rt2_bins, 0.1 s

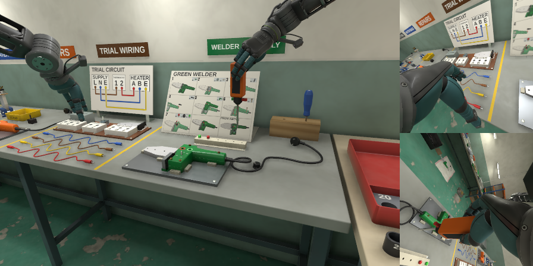R 179 -212 292, 32 50 -81, -79 62 7, 36, tips 10 21 124, 23 70 125, 7 72 126, -10 43 56. L 224 300 195, 5 -14 -99, -97 -25 -1, 96, tips 15 12 123, 21 -106 124, 4 -106 125, -13 -107 122. Base. Camera -571 6 399, 93 -10 -36, -13 -99 -4

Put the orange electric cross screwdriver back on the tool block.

0 135 118 130 128 128 113 200 128 128 128 128 128 128 128 128 128 128 128 128 128 128 128 128 128 128 0 128 128 128 128 128 128 128 128 128 128 128 128 128 128 128
